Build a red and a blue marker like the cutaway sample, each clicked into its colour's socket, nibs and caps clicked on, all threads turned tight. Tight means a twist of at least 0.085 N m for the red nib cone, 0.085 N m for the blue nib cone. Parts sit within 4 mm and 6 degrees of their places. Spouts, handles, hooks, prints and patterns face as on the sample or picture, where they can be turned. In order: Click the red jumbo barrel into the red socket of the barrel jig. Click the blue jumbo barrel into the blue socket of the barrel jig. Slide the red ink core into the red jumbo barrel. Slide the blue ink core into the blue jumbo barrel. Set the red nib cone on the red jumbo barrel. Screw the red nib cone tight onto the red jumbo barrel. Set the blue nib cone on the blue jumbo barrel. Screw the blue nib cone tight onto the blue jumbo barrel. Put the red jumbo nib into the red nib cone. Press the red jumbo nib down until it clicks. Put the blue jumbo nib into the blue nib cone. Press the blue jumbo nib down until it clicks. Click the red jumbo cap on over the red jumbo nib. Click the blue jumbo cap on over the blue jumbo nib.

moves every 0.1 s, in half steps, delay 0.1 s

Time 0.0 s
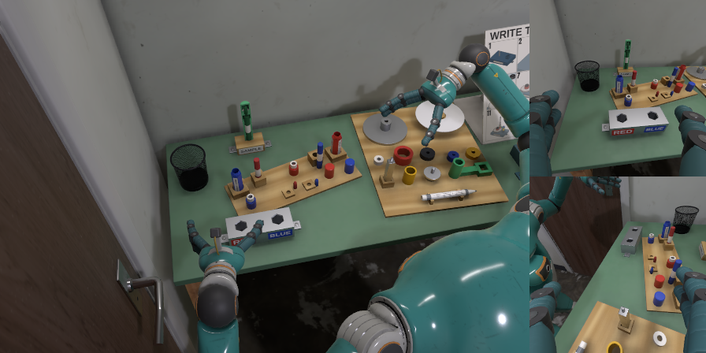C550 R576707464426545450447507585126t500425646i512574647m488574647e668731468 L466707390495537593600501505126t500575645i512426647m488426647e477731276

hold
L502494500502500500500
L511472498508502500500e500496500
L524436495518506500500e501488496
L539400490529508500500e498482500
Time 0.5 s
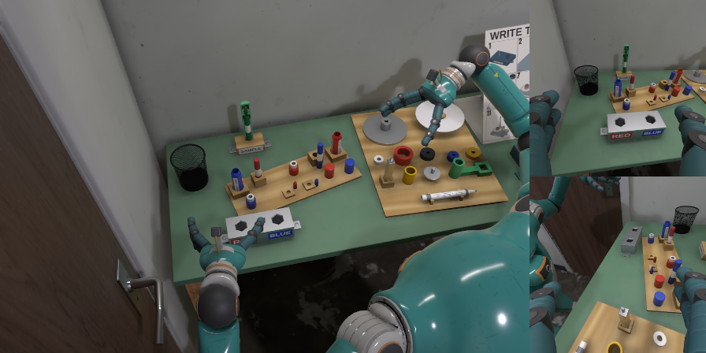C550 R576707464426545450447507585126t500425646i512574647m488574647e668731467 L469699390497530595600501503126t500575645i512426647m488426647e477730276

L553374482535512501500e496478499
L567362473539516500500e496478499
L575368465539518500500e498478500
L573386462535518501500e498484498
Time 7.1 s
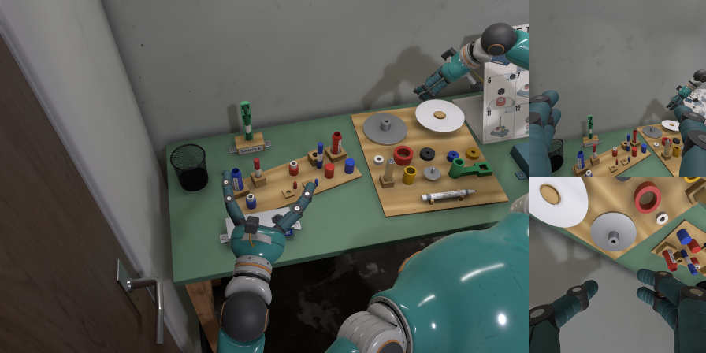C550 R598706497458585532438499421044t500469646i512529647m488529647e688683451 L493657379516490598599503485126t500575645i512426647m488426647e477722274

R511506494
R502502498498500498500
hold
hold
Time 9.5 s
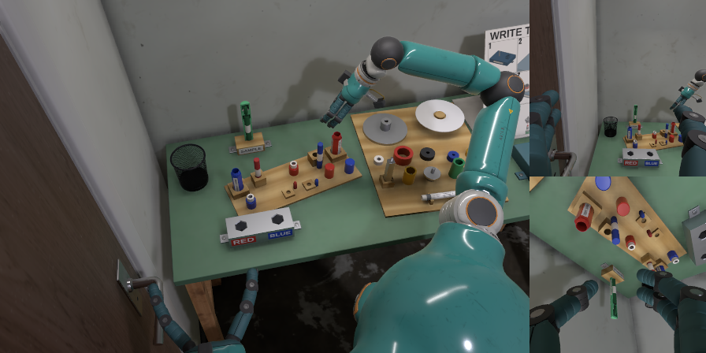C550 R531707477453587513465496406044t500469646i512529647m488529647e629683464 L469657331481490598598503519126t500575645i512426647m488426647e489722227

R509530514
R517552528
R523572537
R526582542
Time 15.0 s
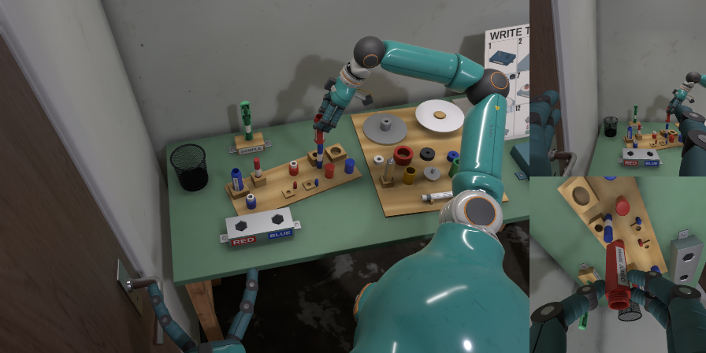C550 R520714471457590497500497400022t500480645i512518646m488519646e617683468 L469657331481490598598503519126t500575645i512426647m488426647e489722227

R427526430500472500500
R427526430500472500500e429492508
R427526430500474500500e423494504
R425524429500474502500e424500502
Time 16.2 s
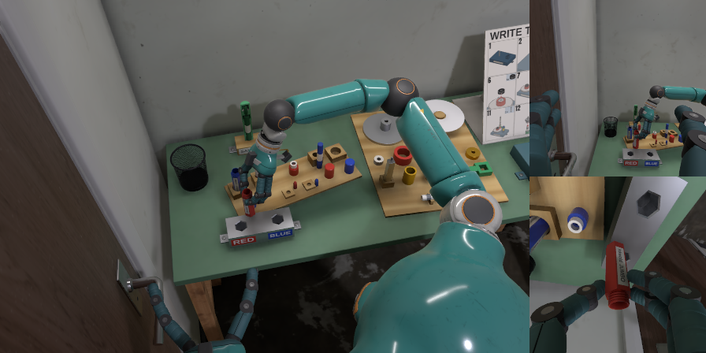C550 R473731425465589471558496418022t500480645i512518646m488519646e565686464 L469657331481490598598503519126t500575645i512426647m488426647e490722227

R471510472499490504500
R486504487
hold
hold
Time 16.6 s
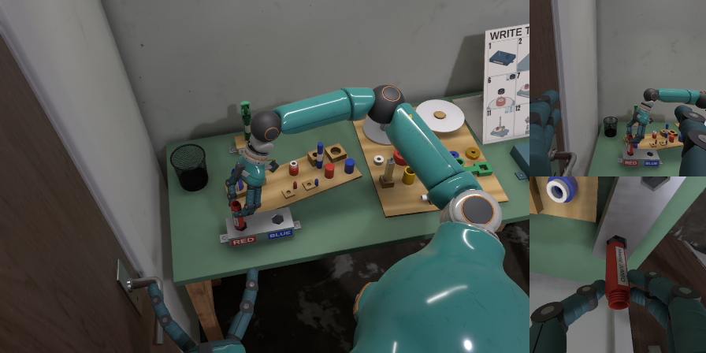C550 R469732421465588469561497421022t500480645i512518646m488519646e561688462 L469657331481490598598503519126t500575645i512426647m488426647e490722227

hold
hold
R504502501500498500500
R506504499
R506510499
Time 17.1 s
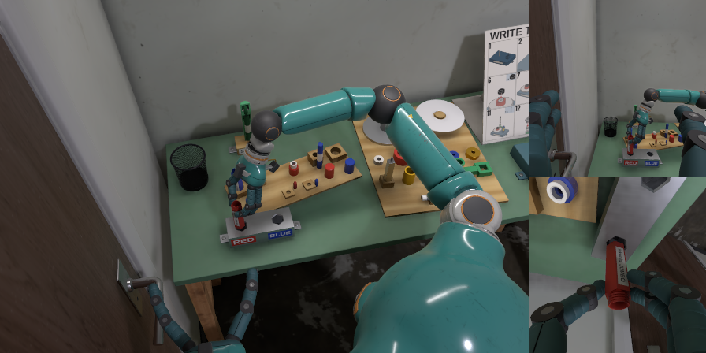C550 R470733421465588469562497422022t500480645i512518646m488519646e562688463 L469657331481490598598503519126t500575645i512426647m488426647e490722227

R502514500
R500514500
R500514500
R500514500
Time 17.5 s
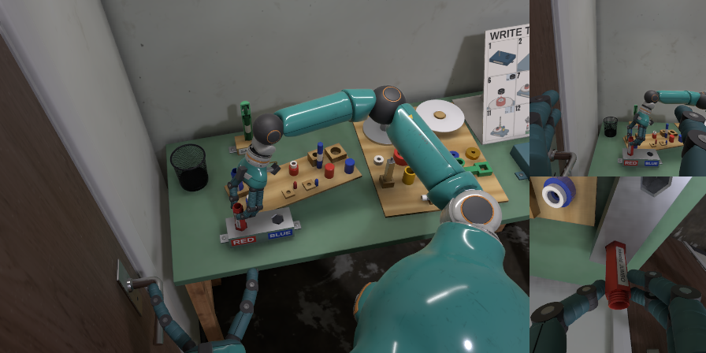C550 R470736421465588469562497421021t500480645i512518646m488519646e562690463 L469657331481490598598503519126t500575645i512426647m488426647e490722227

R500512500
hold
hold
hold
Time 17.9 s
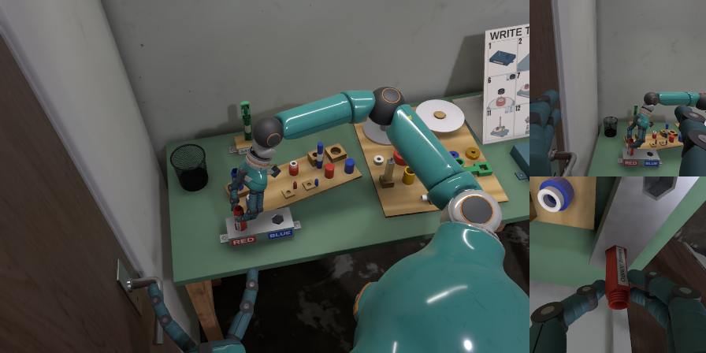C550 R470737421465588469562497422022t500480645i512518646m488519646e562690464 L469657331481490598598503519126t500575645i512426647m488426647e490722227

R500510500t500516494i500488496m500487496
R500524500t500525488i500480492m500479492
R500534500t500530485i500476490m500476490
R500536500e498510502
R500538500e498510502
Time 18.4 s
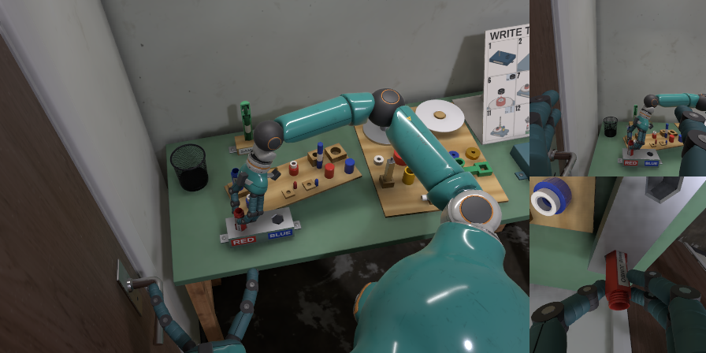C550 R470741421465588469562497421019t500482644i512518646m488518646e562693464 L469657331481490598598503519126t500575645i512426647m488426647e490722227

R500536500i500476490m500477490e498510502
R502526500e498510502
hold
hold
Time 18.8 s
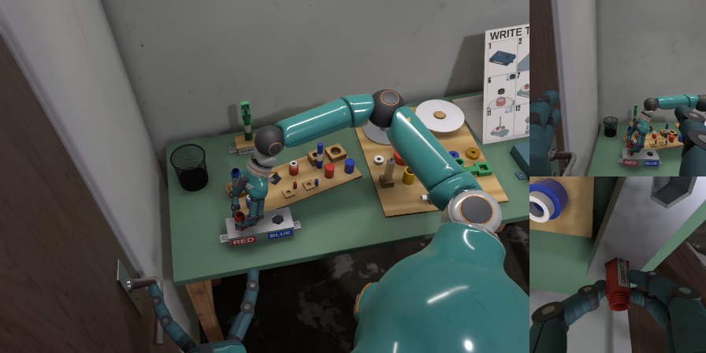C550 R470744421464588469562498421019t500482644i512518646m488517646e562693464 L469657330481490598598503519126t500575645i512426647m488426647e490722227

hold
R502512500t500522489i500482493m500483493
R502504500t500508497i500494498m500494498
R502500500t500499500i500501500m500501500
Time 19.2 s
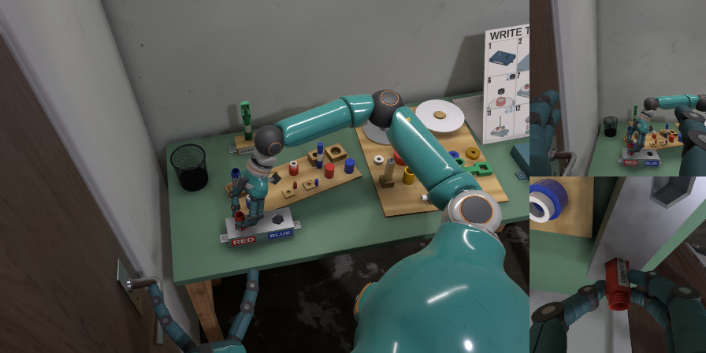C550 R470744421465588469562497421020t500481644i512518646m488518646e562693464 L469657331481490598598503519126t500575645i512426647m488426647e490722227

R502498500t500498500i500502500m500502500
R500486500t500497500i500503500m500503500
R500472502t500497500i500504500m500503500
R498452508t500491500i500509500m500510500
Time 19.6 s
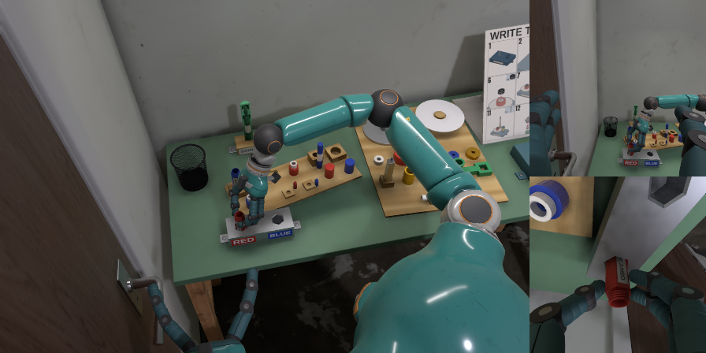C550 R470741421465588469562497422027t500478645i512521646m488521646e562692464 L469657331481490598598503519126t500575645i512426647m488426647e490722227

R499446516500504500500m500509500
R498460530500518498500e509474498
R497482544501530496500t500497501e515476499
R495494554500534498500i500502501m500501500
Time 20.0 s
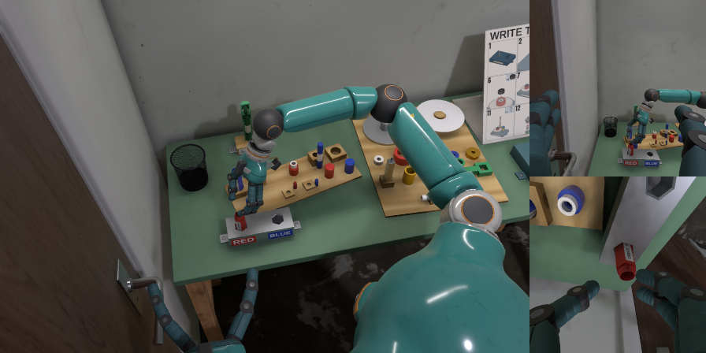C550 R470732427463589474552496415043t500470645i512529646m488530646e563687463 L469657331481490598598503519126t500575645i512426647m488426647e490722227

R494498558500534498500
R494500558500534500500
R496500560500534500500
R496502560500534500500
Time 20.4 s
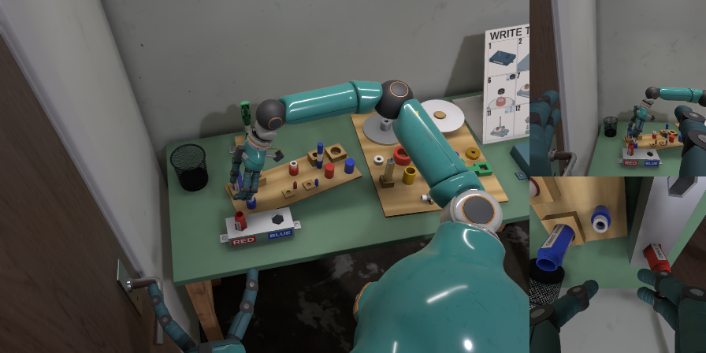C550 R468732441458589484528496404044t500469646i512530647m488530646e567686465 L469657331481490598598503519126t500575645i512426647m488426647e490722227

R494500558500534502500
R494500558499534504500e510492502
R496500556499534504500e512488500
R497498544499526504500
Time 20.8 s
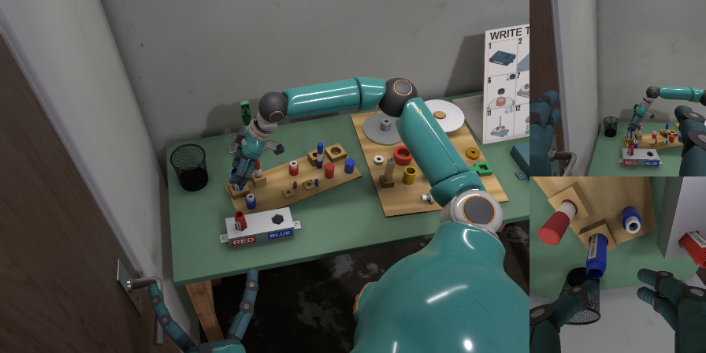C550 R467732454453588495503496400044t500469646i512530647m488530646e569684465 L469657331481490598598503519126t500575645i512426647m488426647e490722227

R498500530500518502500
R499498516500510502500
hold
hold
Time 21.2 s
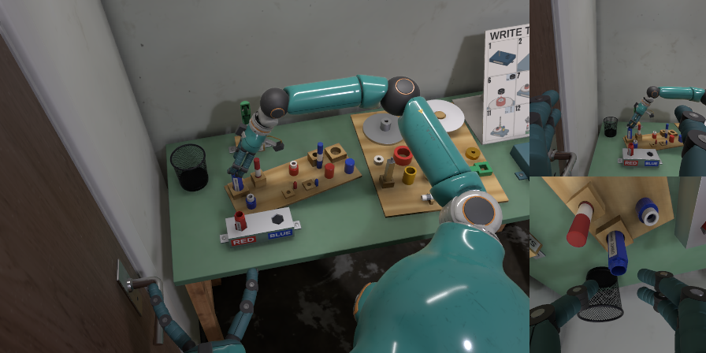C550 R466732458451587499494495400044t500469646i512530647m488530646e570684465 L469657331481490598598503519126t500575645i512426647m488426647e489722227

hold
R496514499500500498500
R495528497
R496540497
R500544500
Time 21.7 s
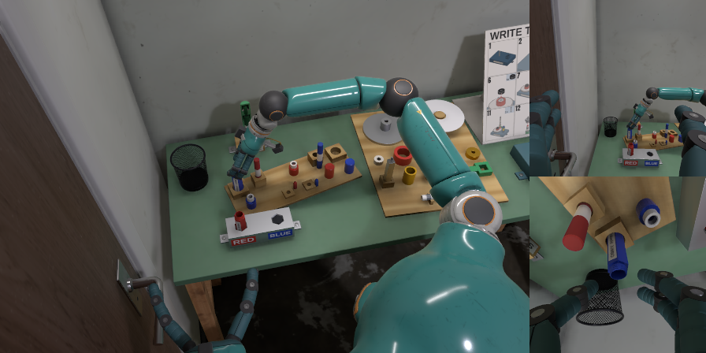C550 R466736457452588499494495400044t500469646i512530647m488530646e569687466 L469657331481490598598503519126t500575645i512426647m488426647e489722227

R500540500
R500530500
R500516498
hold
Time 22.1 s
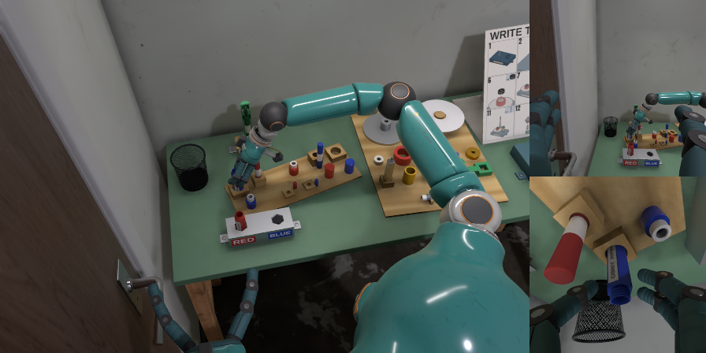C550 R466743457452588499494495400044t500469646i512530647m488530646e568690466 L469657331481490598598503519126t500575645i512426647m488426647e489722227

R500502500
hold
hold
hold
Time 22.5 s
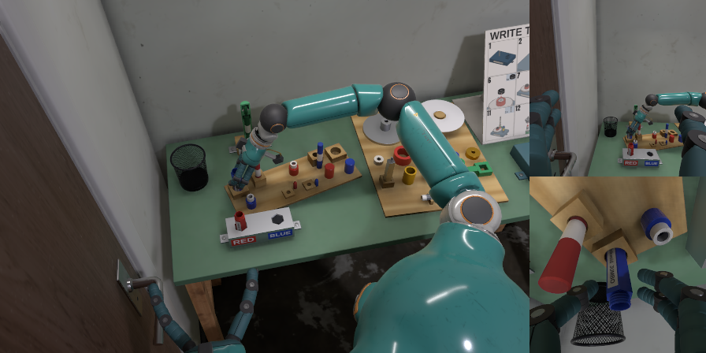C550 R466744457452588499494495400044t500469646i512530647m488530646e568690467 L469657331481490598598503519126t500575645i512426647m488426647e489722227

R500498502
R502496502
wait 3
Rt500506500i500494500m500495500
hold
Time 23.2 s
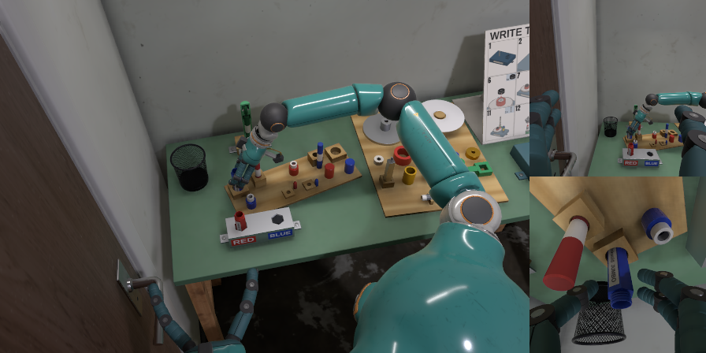C550 R466743458452588499494495400044t500469646i512530647m488530646e569689467 L469657331481490598598503519126t500575645i512426647m488426647e489722227

Rt500506500i500494500
Rt500506500i500494500m500495500
Rt500506500i500494500m500495500
Rt500506500i500494500
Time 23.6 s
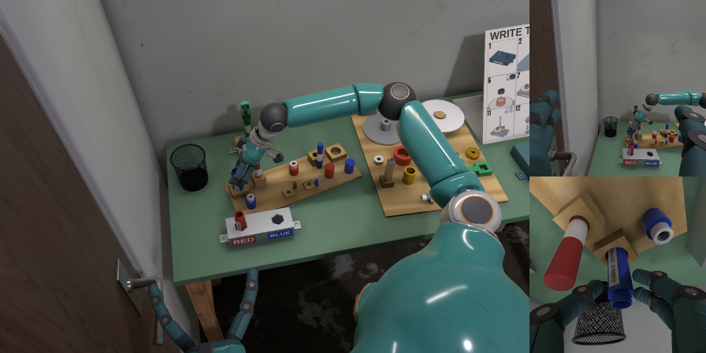C550 R466743458452588499494495400030t500477646i512523647m488524646e569689467 L469657331481490598598503519126t500575645i512426647m488426647e489722227

Rt500506500i500494500m500495500
Rt500501499i500499499m500495500
Rt500500499m500495500
Rt500505498i500495498m500499499
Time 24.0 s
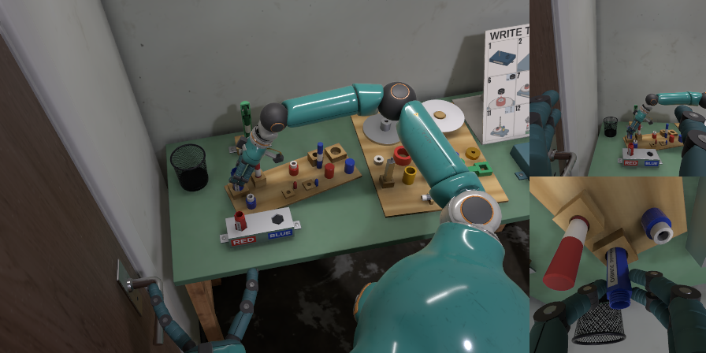C550 R466743458452588499494495400024t500480646i512520647m488520647e569689467 L469657331481490598598503519126t500575645i512426647m488426647e489722227

Rt500510498i500493499m500498499
hold
R500496500t500508498m500496499
R500488500i500492498
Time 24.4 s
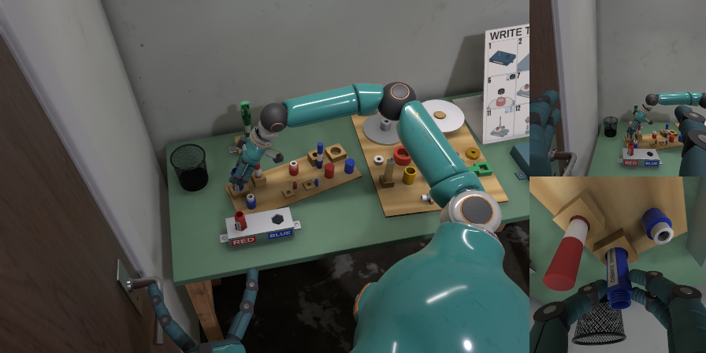C550 R466743458452588499494495400022t500482646i512520647m488521647e569689467 L469657331481490598598503519126t500575645i512426647m488426647e489722227

R500472500m500495498
R500458500e499480494
R500456500t500507497m500494498e498474491
R500462500e501482494
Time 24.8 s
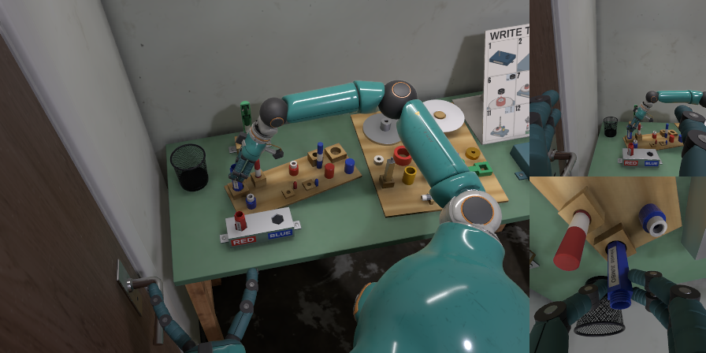C550 R466736458452588499494495400021t500482646i512519647m488520646e569686465 L469657331481490598598503519126t500575645i512426647m488426647e490722227

R500476500
hold
hold
hold
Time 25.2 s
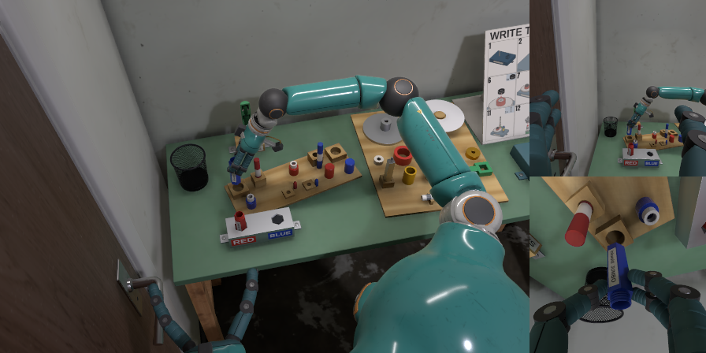C550 R466732458452588499494495400021t500482646i512519647m488520646e569685465 L469657331481490598598503519126t500575645i512426647m488426647e489722227

R500488498
R506478493
R524482472500504498500
R544494448500508498500
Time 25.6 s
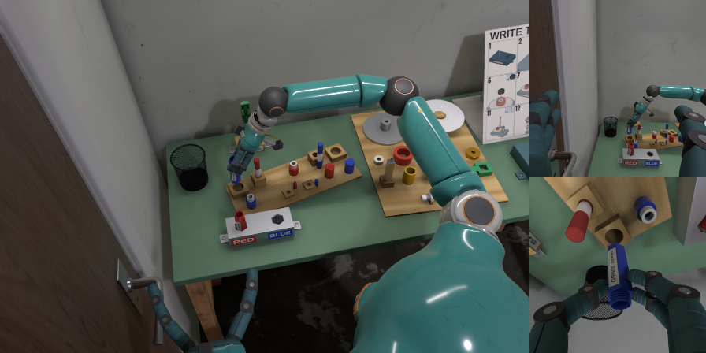C550 R467730456452588499493495400021t500482646i512519647m488520646e570683465 L469657331481490598598503519126t500575645i512426647m488426647e489722227

R557502432498510498500e536476503
R562508427499510496500e536474501
R565508424499512496500e531474498
R563508425499512496500t500508497i500492497e525476497
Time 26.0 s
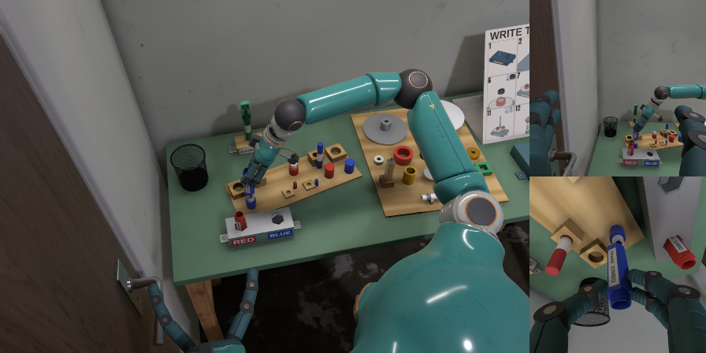C550 R480730442454589503486496401021t500482646i512519647m488520646e578677465 L469657331481490598598503519126t500575645i512426647m488426647e489722227

R559508431499510496500e517480495
R552506437498508498500m500494498e513482495
R538504455498506498500
R525502470498504498500t500506498i500494498m500495499
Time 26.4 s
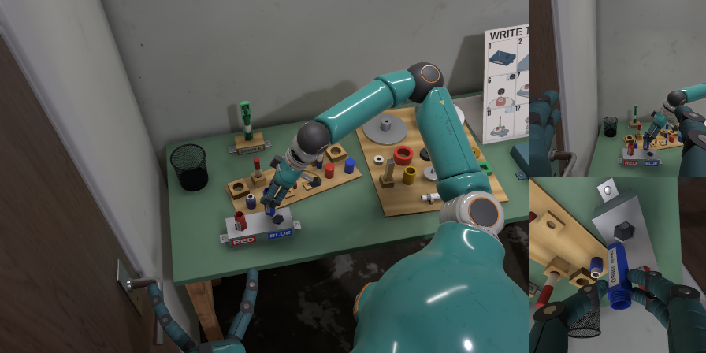C550 R492732428456590506478496402021t500482645i512519647m488520646e581673464 L469657331481490598598503519126t500575645i512426647m488426647e489722227

R511502486498502498500
hold
R500500500
hold
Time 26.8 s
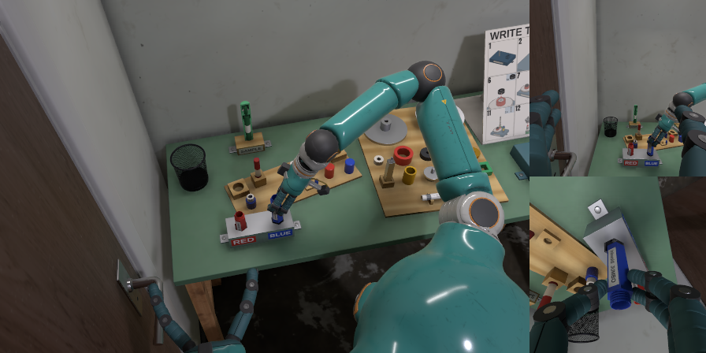C550 R495732425457590506477496403021t500481646i512519647m488520646e581673464 L469657331481490598598503519126t500575645i512426647m488426647e489722227

hold
R502504502500500502500
R502508502499500504500
R502510502
R502512502
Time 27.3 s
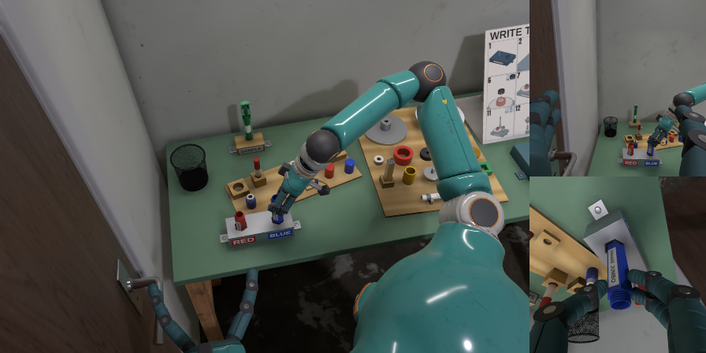C550 R495733425456589506477495403021t500481646i512519647m488520646e582674465 L469657331481490598598503519126t500575645i512426647m488426647e489722227

R500512500
R500512500
R500512500
R500510500
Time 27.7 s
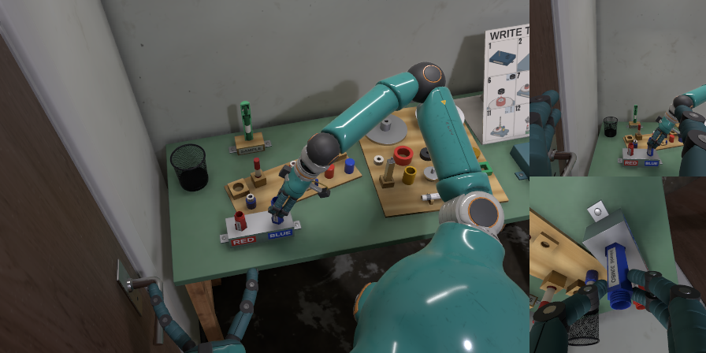C550 R495736425456589506477495403021t500481646i512519647m488520646e582675465 L469657331481490598598503519126t500575645i512426647m488426647e489722227

R500506500
hold
hold
hold
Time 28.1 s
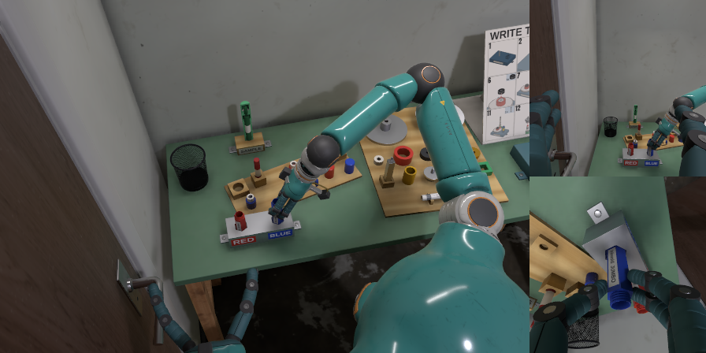C550 R495737426456589506477495403021t500481646i512519647m488520646e582675465 L469657331481490598598503519126t500575645i512426647m488426647e489722227

R500512500t500512496i500490497m500491497
R500524500t500519492i500485494m500485494
R500532498t500522490i500482493m500483493
R500536498t500525488i500480492m500480492
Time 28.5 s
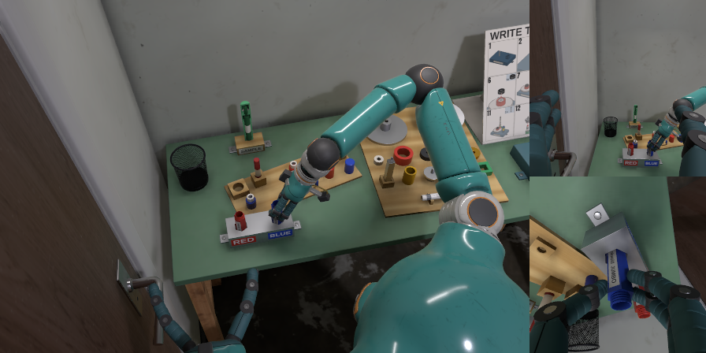C550 R495740425455589506477495403019t500483645i512518646m488520646e581677466 L469657331481490598598503519126t500575645i512426647m488426647e489722227

R502540500t500527487i500478491m500478491
R500540500500500498500t500529485i500476490m500476490
R500526498
Rt500529484i500476490m500477491
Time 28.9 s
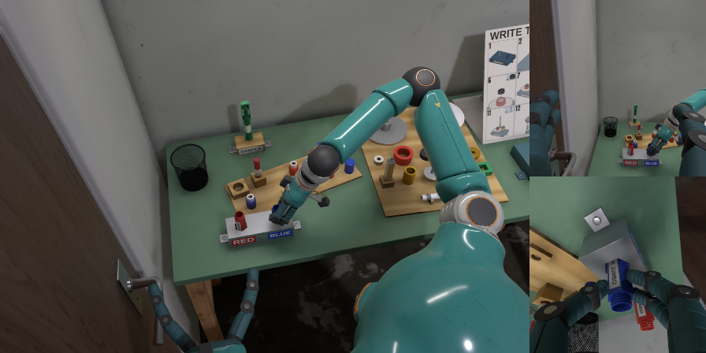C550 R495744426454589507477495403018t500483645i512517646m488519646e580679467 L469657331481490598598503519126t500575645i512426647m488426647e489722227

hold
hold
R500512498t500516494i500488496m500488497e496494497
R500502498t500500501i500499500m500499500e498494498
R500500498t500498500i500501500m500501500e498494498
